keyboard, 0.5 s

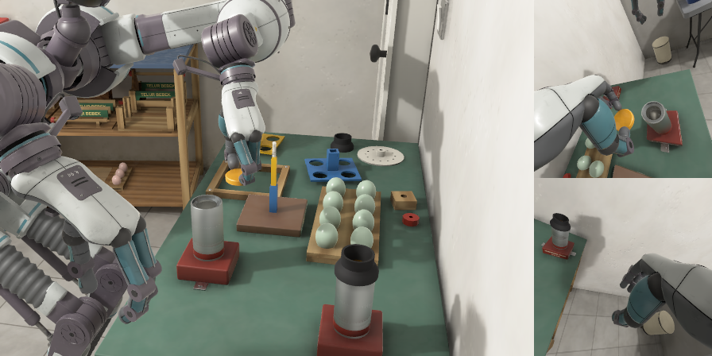R -182 426 554, 0 100 0, 86 0 -50, 56, tips 21 20 153, 30 96 155, 6 96 155. L -45 473 954, 0 100 0, -35 0 94, 26, tips 24 -25 134, 25 -89 136, 9 -56 78. Camera 660, 0 45 89, 100 -1 0

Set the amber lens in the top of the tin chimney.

R> x1 L> a51 f15 s21 x15
